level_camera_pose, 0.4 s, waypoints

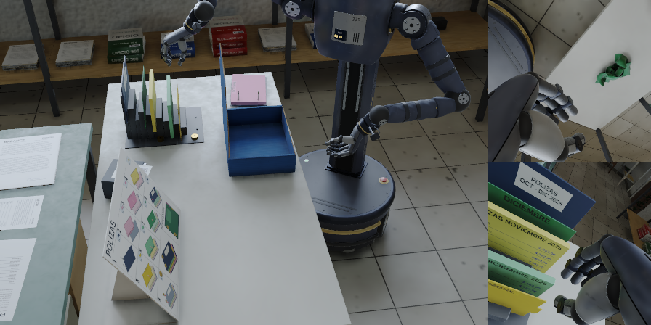R -275 1029 1905, -8 99 -9, -100 -8 1, 23, tips 15 28 124, 21 66 126, 4 66 125, -13 66 122, -28 68 109. L 301 1309 1737, -97 21 9, -21 -98 2, 24, tips 15 -28 124, 21 -66 125, 4 -66 125, -12 -67 122, -28 -69 109. Base. Camera 2046, -1 62 78, 100 2 0
R431757726492599491400492501023t500500500i500500500m500500500r500500500l500500500 L575827684403521509479402502024t500500500i500500500m500500500r500500500l500500500 B500500500

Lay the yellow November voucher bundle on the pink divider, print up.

R416753701456590495411455491023
